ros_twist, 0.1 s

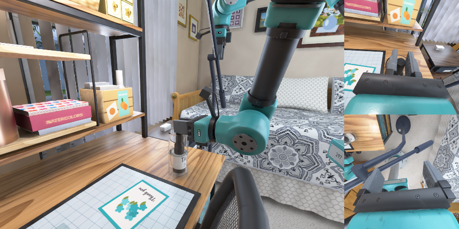R 611 -256 266, 0 0 -100, 0 -100 0, 94. L 669 91 36, 96 -26 -11, -26 -97 -1, 21. Camera 532 526 189, 34 -90 -26, -93 -36 2

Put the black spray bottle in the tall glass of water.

right_twist: {linear: {x: 0.000, y: 0.000, z: 0.000}, angular: {x: 0.00, y: 0.00, z: 0.00}}
right_gripper: {position: 0.094}
left_twist: {linear: {x: 0.000, y: 0.000, z: 0.000}, angular: {x: 0.00, y: 0.00, z: 0.00}}
left_gripper: {position: 0.000}
